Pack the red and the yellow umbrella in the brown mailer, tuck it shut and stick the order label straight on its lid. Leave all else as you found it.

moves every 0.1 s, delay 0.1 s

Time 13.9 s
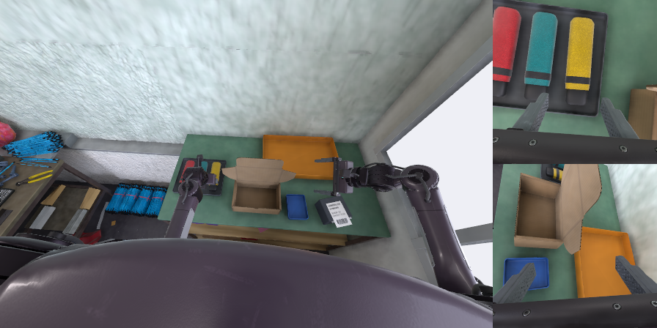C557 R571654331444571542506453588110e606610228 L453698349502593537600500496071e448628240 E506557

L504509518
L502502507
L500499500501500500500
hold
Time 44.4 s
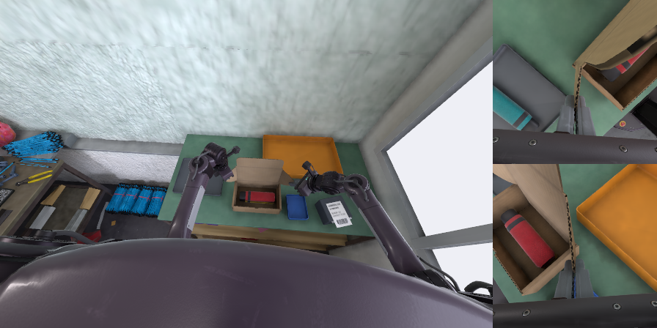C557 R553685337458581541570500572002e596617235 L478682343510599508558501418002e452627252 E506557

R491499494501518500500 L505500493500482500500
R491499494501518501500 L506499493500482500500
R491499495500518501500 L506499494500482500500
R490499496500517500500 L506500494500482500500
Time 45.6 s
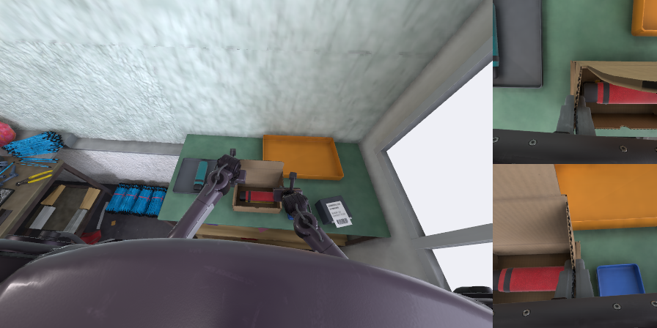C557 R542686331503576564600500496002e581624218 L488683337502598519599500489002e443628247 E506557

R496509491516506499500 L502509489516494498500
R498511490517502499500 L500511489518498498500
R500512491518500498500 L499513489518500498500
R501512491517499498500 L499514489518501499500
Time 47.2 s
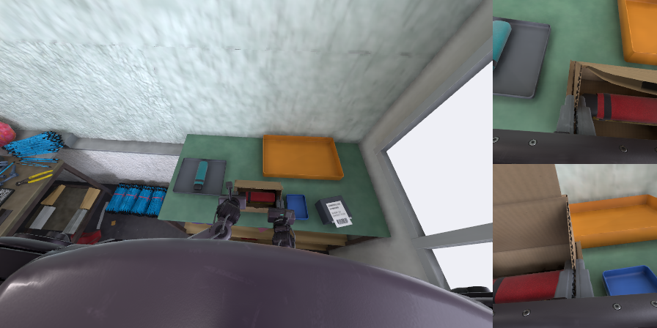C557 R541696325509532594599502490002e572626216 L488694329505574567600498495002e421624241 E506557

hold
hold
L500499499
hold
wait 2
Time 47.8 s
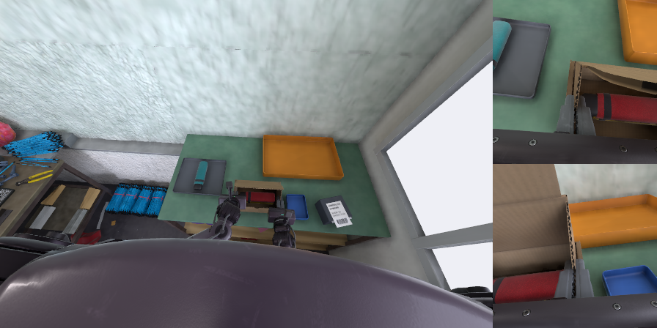C557 R541696325509533594600502490002e572626216 L488693329504574567600498495002e421624241 E506557

hold
hold
hold
hold
L500499499500500500518
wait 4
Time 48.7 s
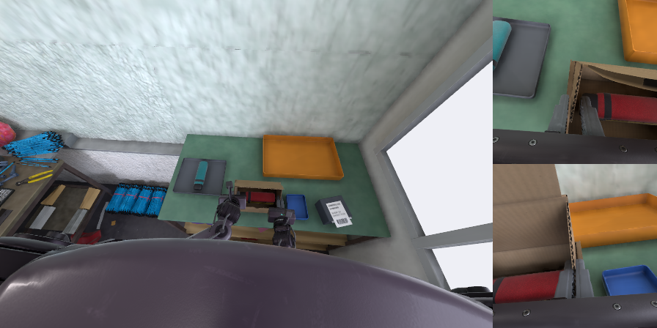C557 R541696325509533594599502490002e572626215 L488693329504575567600499495020e421624241 E506557

hold
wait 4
L500497497
L499490489
L497482481
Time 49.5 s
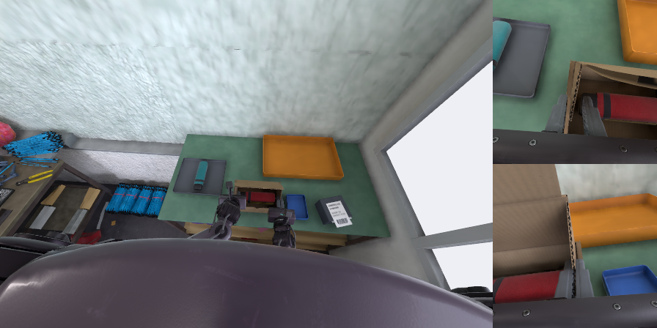C557 R541696325509533594599502490002e572626215 L488692328505574567600498495020e421624241 E506557

L492477479501502501500
L484477482502506502500
L473482492502510504500
L467486501503514506535
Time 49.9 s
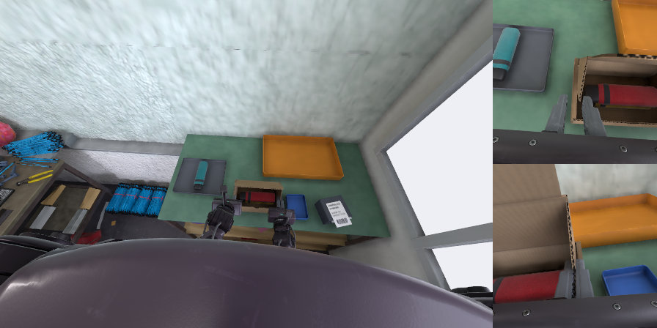C557 R541696325509533594599502490002e572626216 L483683320507573567599501489020e412620237 E506557

L472486505503517506500
L482484506503517506500
L491482506503516507500e473476513
L496480506503516507500
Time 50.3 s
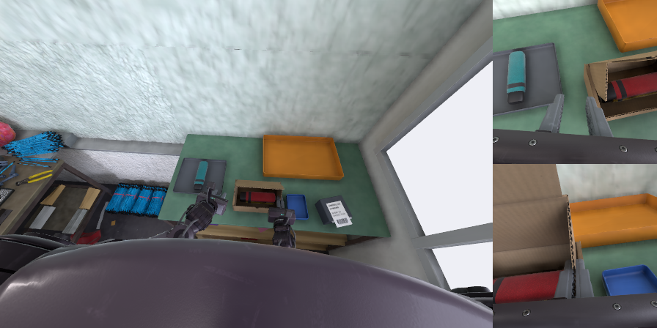C557 R542696325509533594599502490002e573626216 L473676323517572568593511465037e395608239 E506557

L500480506503516506500
L502480506503516506500
L503479507503517507500
L505480507503517507500
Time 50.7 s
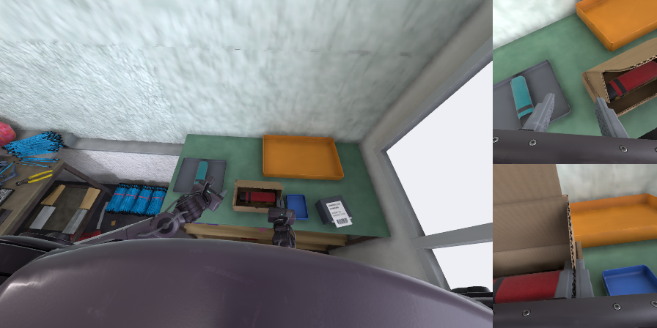C557 R541696325509533594599502490002e572626216 L472667326527571565579522443055e387599244 E506557

L507482506503516506500
L509483506503516506500
L512484506503516506500
L515486505503517506500
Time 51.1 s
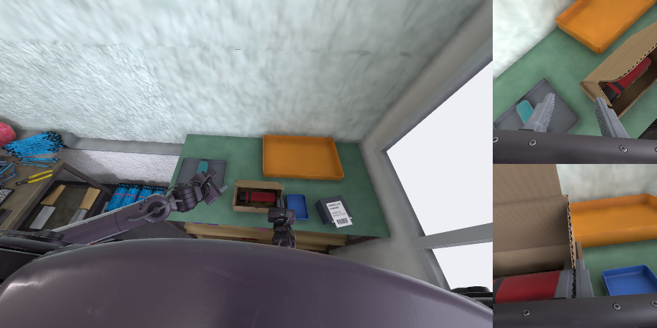C557 R541696325509533594599502490002e573626215 L475660329535571561560533427055e383593250 E506557

L519489505503517507500
L523491506503516507500
L527494506503516506500
L530496506503516506500
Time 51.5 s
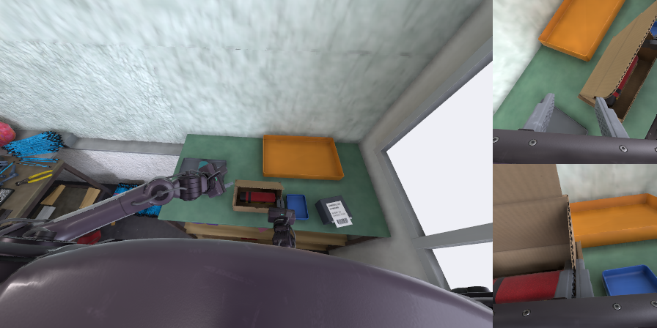C557 R541696325509533594599502490002e573626215 L484655332543572554536542416055e385595256 E506557

L532497505503517507500
L533498504503517507500
L533501502503516506500
L530506498502514506500
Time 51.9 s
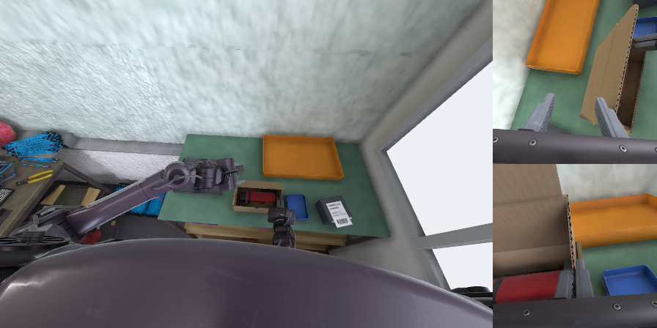C557 R541696325509533594599502490002e572626215 L499655334548575546509548413055e394603265 E506557

L522513490500511504500
L513517484498507502500
L505520481495503501500
L501522481492500501500
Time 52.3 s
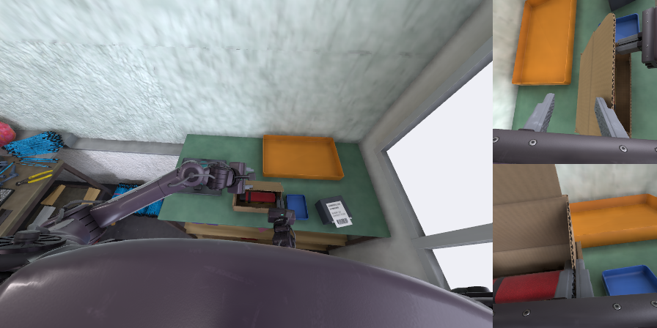C557 R541696325509532594599502490002e572626215 L507661330550578538493547412054e402607270 E506557

R500499500 L500526484490500501500
L500528489489500501500
L500529495488500501500
L501528499488500501500
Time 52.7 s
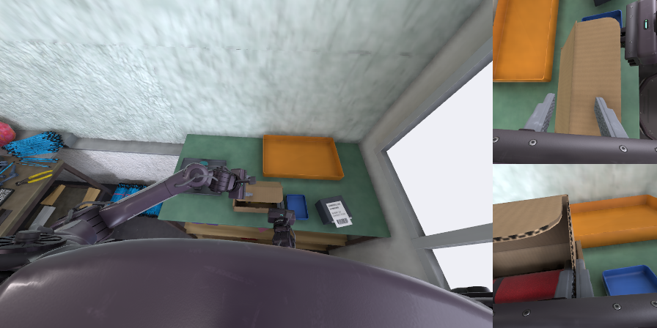C557 R541697325509532594599502490002e572626215 L507671326549583526493534406054e405610270 E506557

L500527504489500501500
L500525508489500501500
L500521510487500502500
L500514510487499502500
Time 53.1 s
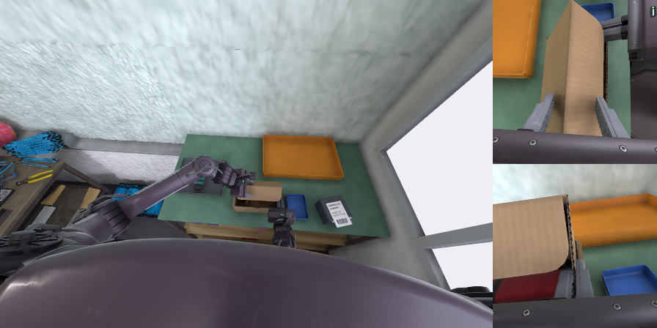C557 R541697325509533594599502490002e572626216 L507682329549587510492516402056e413612275 E506557

L500509505492499501500
L499505501
hold
hold
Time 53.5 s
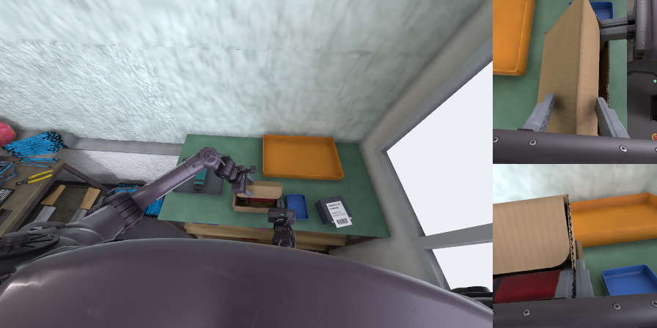C557 R541697325509533594599502490002e572626215 L507684331548588502492507401056e419612280 E506557

R500498499501501500516
hold
hold
hold
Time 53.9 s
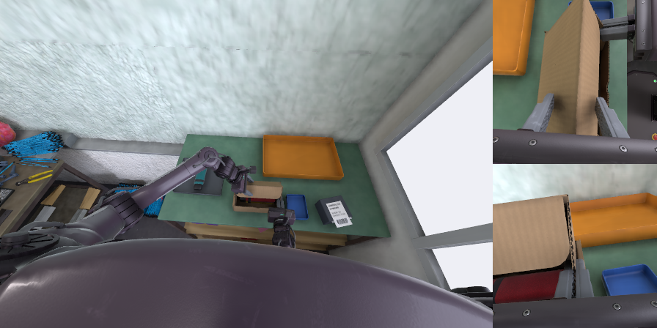C557 R541697325509533594599502489002e572626215 L507684331548588502492507401056e419612280 E506557

hold
hold
hold
hold
hold
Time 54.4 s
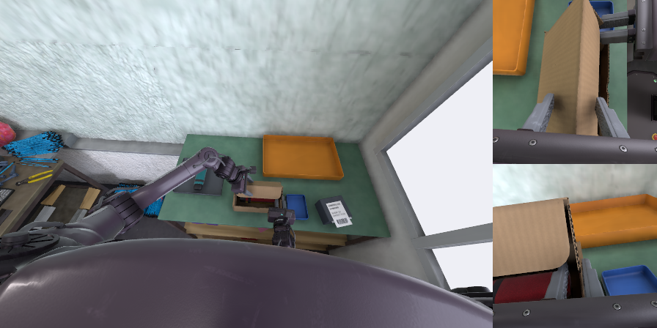C557 R541696325510532594599502489018e572626215 L507684331548588502492507401056e419612280 E506557

hold
R499499496
R498495486
R500491477500499499500
R509489475500497496500
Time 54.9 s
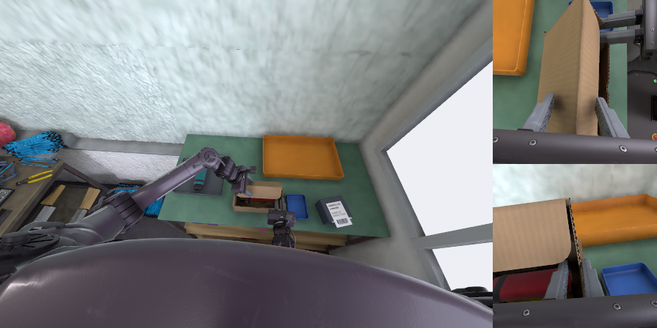C557 R541695321509533594599502489018e572625213 L507684331548588502492507401056e419612280 E506557

R518489479500495493500
R527491488499493490500
R532493497499491487540 L500502499501500500500
R529494502499491485540 L501505497506499500500
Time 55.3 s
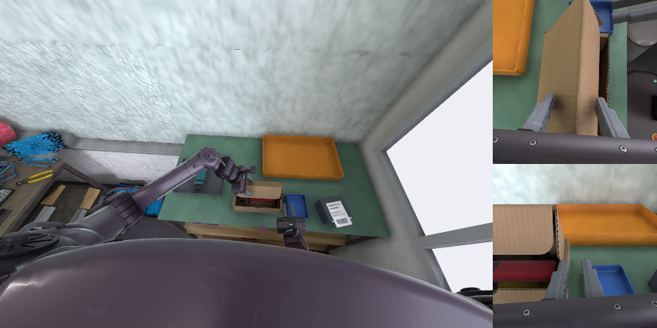C557 R550691314505533594599489498018e584620207 L507685331548588502492507401056e419612280 E506557

R524494504499491485540 L502509495511498500500
R520495504499490485538 L502510492512498499500
R518496504499490485500 L501511492512499499500
R517497505498490485500 L500512492513500499500
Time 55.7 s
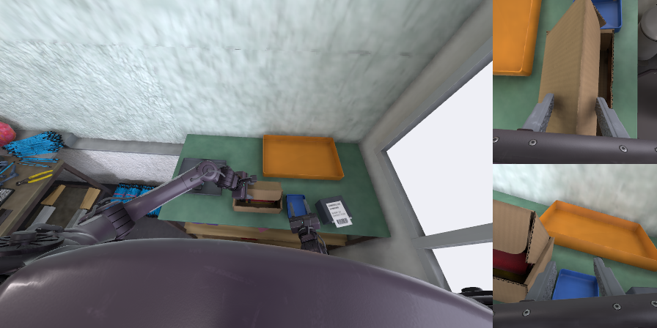C557 R561689316499534594593466513058e597614209 L508688329548586517494522403056e415614274 E506557

R516497506498490486500 L500512492513500499500
R516497506499491486500 L500512492511500499500
R516497505499491485500 L499513491507500499500
R516496505498490485500 L499512490498500500500
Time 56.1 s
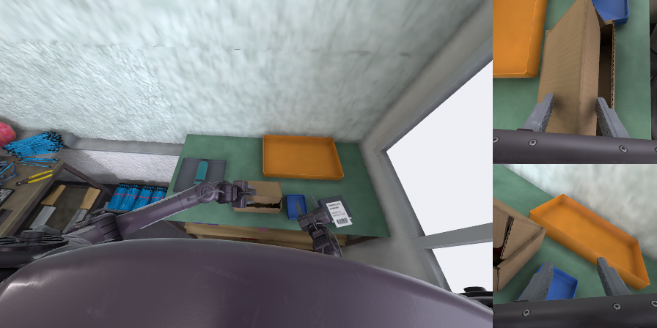C557 R568687319493537593580447527060e605609213 L508693326549581532494540408057e410614267 E506557

R516497504498490485500 L499511489491500501500
R517497503499490485500e517484511 L499509491488500501500
R518497500499490486500 L499508492486500500500
R519497497498491486500 L499508493486500501500
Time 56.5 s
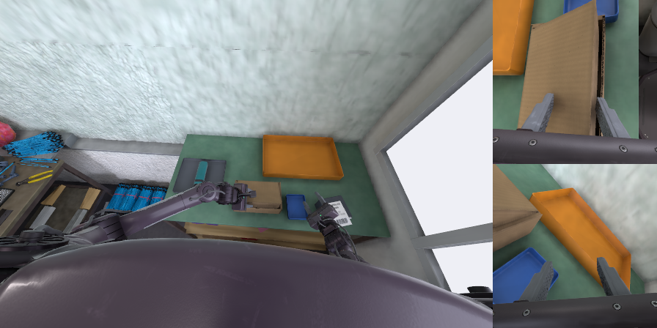C557 R575686320488542590560431540060e613602217 L507697323549585522494528404057e411615267 E506557

R520498493498491485500 L499507494486500501500
R524497487499490485500 L499506495486500501500
R526498480499490486500 L499507496486500501500
R528499470499491487500 L499508497487500501500
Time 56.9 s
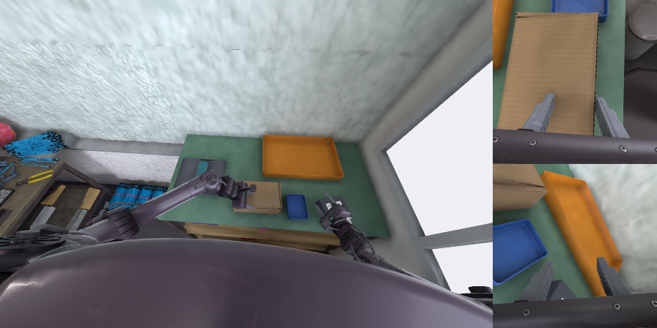C557 R586686316485547587537421549060e620593218 L507700321547588505494509401056e417616271 E506557

R530499461499492488500 L499508497490500501500
R531499458499493488500 L499505497494500500500
R530500459499493489500 L499502498499500500500
R530500459499493489500 L499493499503500500500
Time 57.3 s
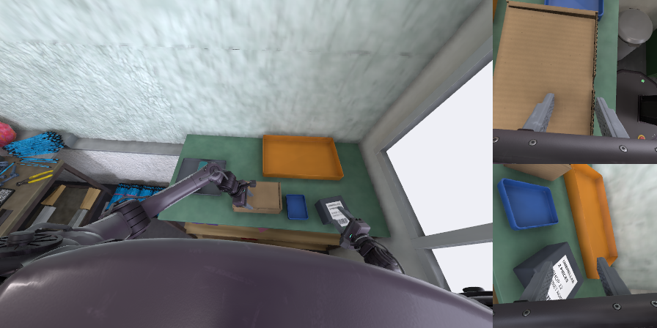C557 R599686299484552584515417554060e626581217 L507702321547588494494497400056e422616276 E506557

R531500460499493489500 L497482502507500500460
R530501460499493489500 L492477516511500499460
R527503466500493489500 L487479528513500499460
R515508488500495493500 L483484537513500499500
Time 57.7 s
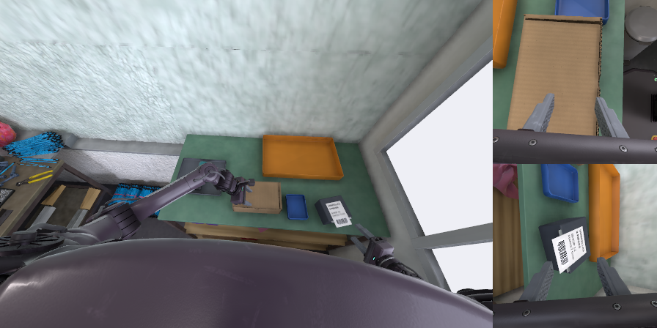C557 R613686282484556581494418556060e628573216 L505695325547588505493509401049e417615274 E506557

R504513507 L482489540512500499460
R499509510500500499500 L484493535510500499473
L488495524507500499500
L493497511504499500500
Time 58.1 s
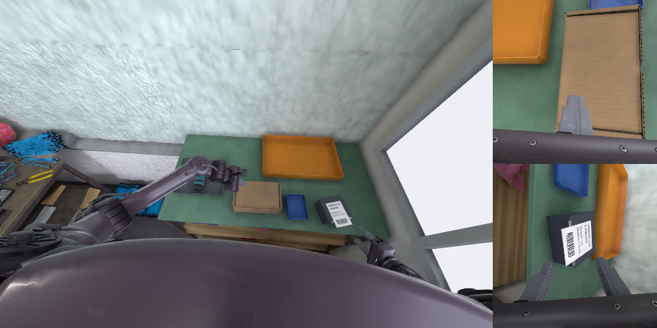C557 R616690282484557581489418556060e627576214 L498691341548585519494526404000e412612276 E506557

L498498502
hold
hold
hold
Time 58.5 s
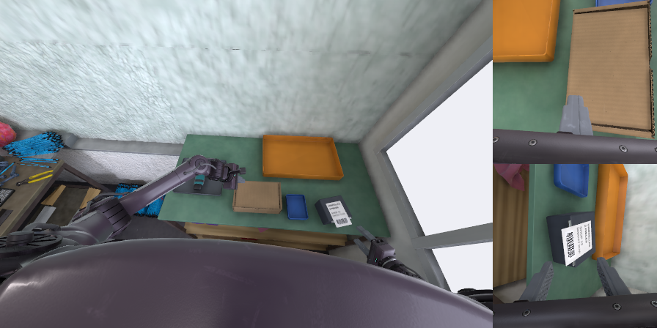C557 R616690282484557581489418556060e627576215 L497690343548585522494528404000e412611276 E506557

hold
hold
R498499500
hold
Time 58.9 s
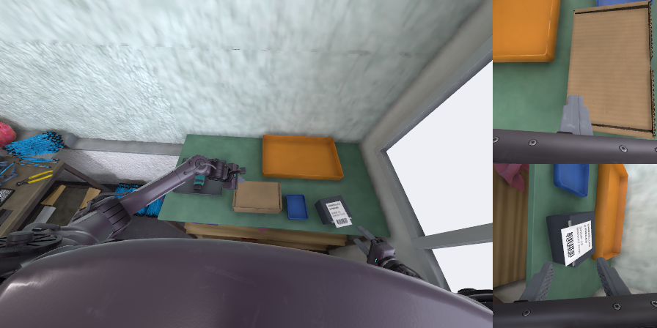C557 R616690282484557581489418556060e627576215 L497690343548585522494528404000e412611276 E506557

hold
R499500500
R498505507
R497511515
R496514518
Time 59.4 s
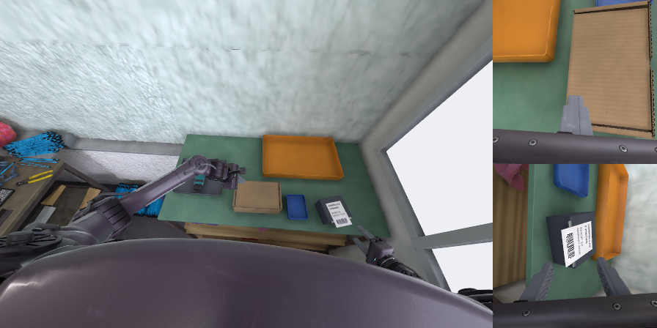C557 R615691284484557581489418556060e627577215 L497690343548585522494528404000e412611276 E506557

R496513518
R496511516
R496510514499500500460
R496509512499500500460
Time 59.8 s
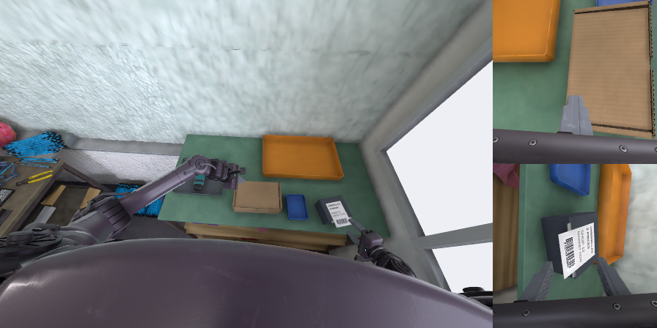C557 R614697292484557581489418556060e624585216 L497690343548585522494528404000e412611276 E506557

R497507511500500499460
R497504507
R499501501500501500460
R499499499500500500460
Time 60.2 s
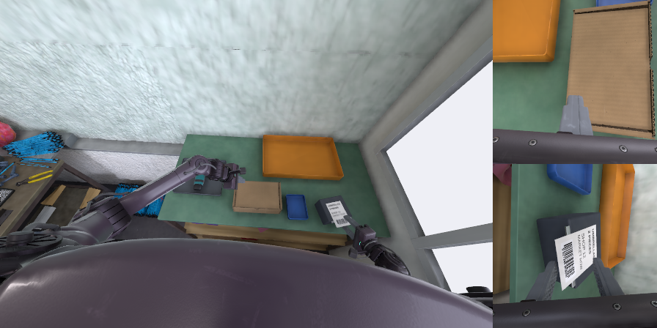C557 R613701297484557580488418556042e622589217 L497690343548585522494528404000e412611276 E506557

R499499500500500500473
R499499499
hold
R499499499
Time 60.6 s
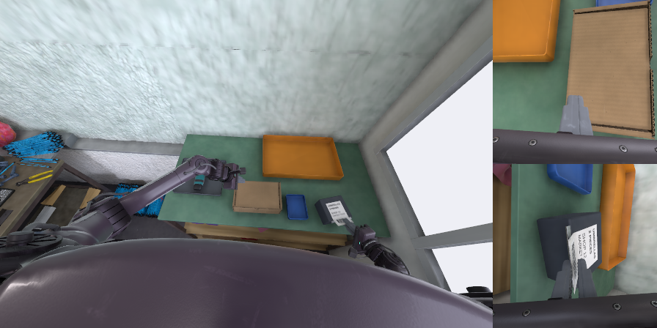C557 R613701297484557580489418556001e622589217 L497690343548585522494528404000e412611276 E506557

hold
hold
R500488495
R500476493
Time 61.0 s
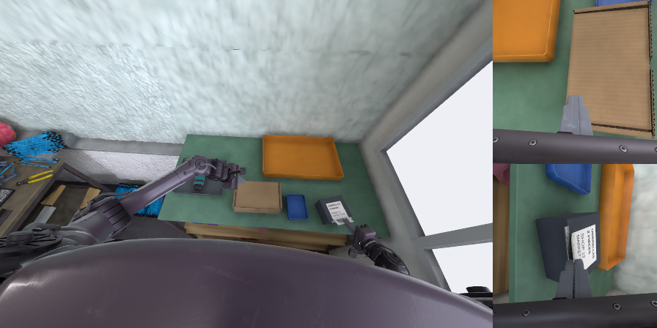C557 R613700297484557581489418556000e622589217 L497690343548585522494528404000e412611276 E506557

R500468490
R499465492
R492465496
R481467501500501500500
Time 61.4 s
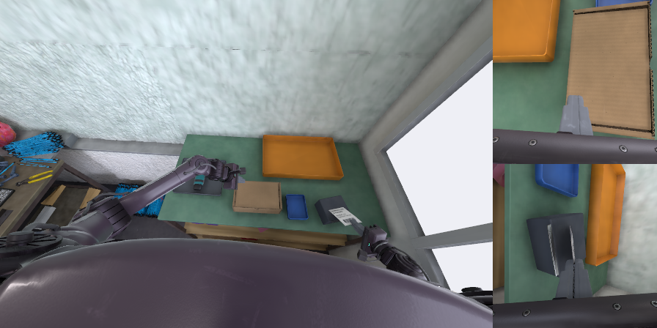C557 R613686294484558580489418557000e628576217 L497690343548585522494528404000e412611276 E506557

R467479507500502500500
R456491513501503500500
R451497516501504500500
R450499516500504500500
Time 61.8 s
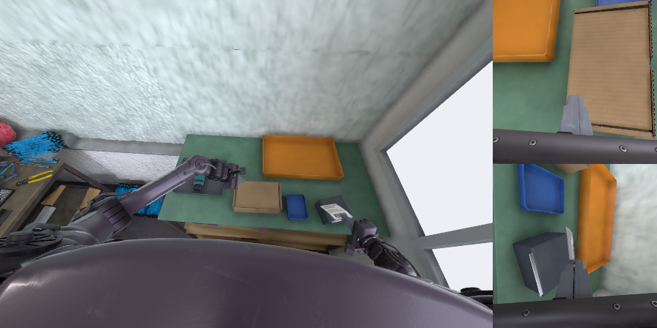C557 R597679298488557581491418557000e629570218 L497690343548585522494528404000e412611276 E506557

R450499516500503500500
R451500516500503500500e487534501
R451500516500503500500 Le499498503
R450499517501503500500
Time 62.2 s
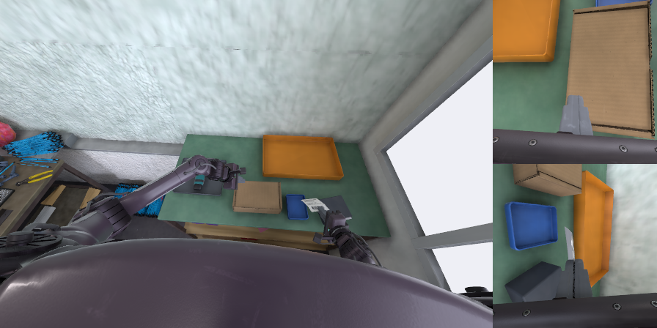C557 R576679306492558581494418557000e625584217 L497690343548585522494528404000e412611276 E506557

R450500516500504500500
R451500516500504500500
R451500515500503500500
R451500515500503500500
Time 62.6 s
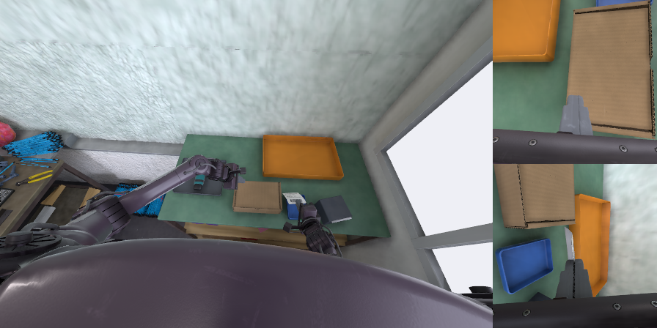C557 R554679314497557582497418557000e613602218 L498690343548585522494528404000e412611277 E506557

R451500515500504500500
R451499516500504500500
R451500516500503500500
R453500515500503500500
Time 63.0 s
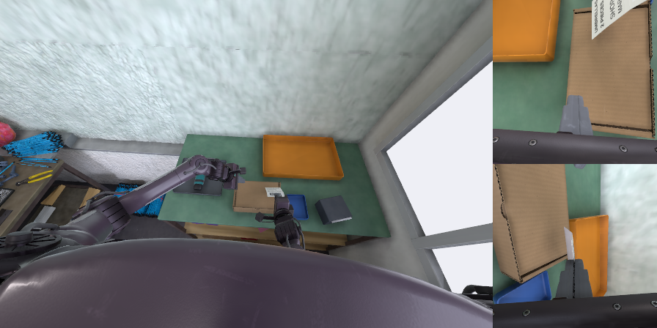C557 R532679321501558582501418558000e594618222 L498690343548585522494528404000e412611276 E506557

R459499513500503500500
R468499510500502500500e467510516
R483500505e483505511
hold
